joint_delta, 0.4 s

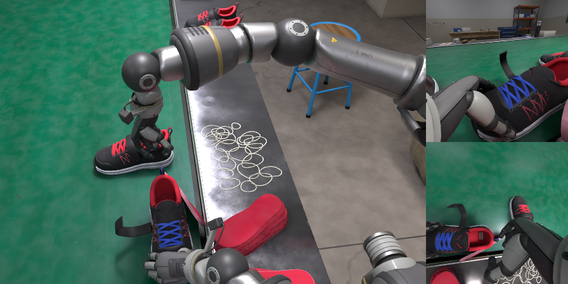R joints 141 27 -114 47 112 -88 58, 805 -226 167, -46 40 -79, 60 -52 -61, 26, tips 13 12 91, 13 65 92, 5 36 62, -8 34 55, -18 33 50. L joints 105 22 -85 80 48 -38 85, 800 -75 25, 0 -62 -79, -100 0 0, 75, tips 13 5 105, 18 -82 106, 4 -83 106, -11 -87 103, -23 -81 89. Torso joints 115. Camera 773 378 788, -10 -71 -70, -99 14 0

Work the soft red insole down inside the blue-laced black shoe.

R500560513558476588260493t501506499i501495499m500500499r499500499l500499499 L500500500500500499500485t500459498i499522501m500512500r501502500l502501500
